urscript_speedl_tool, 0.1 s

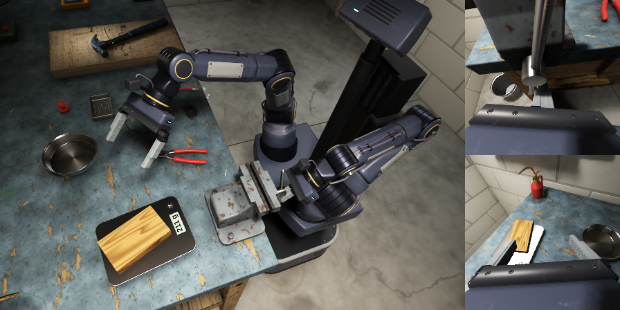R -198 574 417, -47 64 -61, -79 0 61, 110. L 187 790 409, -72 64 -26, -21 16 97, 0. Camera 772, 6 81 58, 100 -8 0

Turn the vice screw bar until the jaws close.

speedl(in_tool([0.003, -0.010, 0.002, 0.00, 0.00, 0.00]), a=5) # right
rq_move(0) # right
speedl(in_tool([0.054, -0.181, -0.081, 0.00, 0.00, 0.00]), a=5) # left
rq_move(254) # left
